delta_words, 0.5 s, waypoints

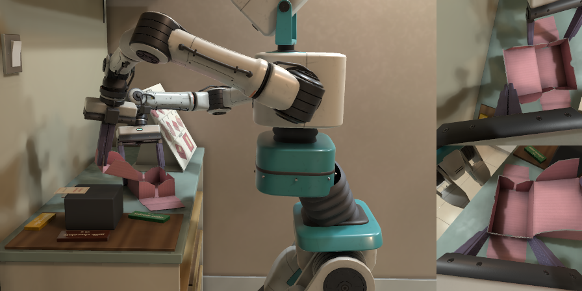R -221 395 1477, 16 89 -42, -93 0 -36, 103. L -309 301 1318, -22 97 13, 92 16 35, 1. Base. Camera 412, 0 19 98, 100 -1 0

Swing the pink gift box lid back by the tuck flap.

R down 1 tipaway 0 close 5 L right 10 up 29 away 4 tipaway 2 tipright 6 open 39
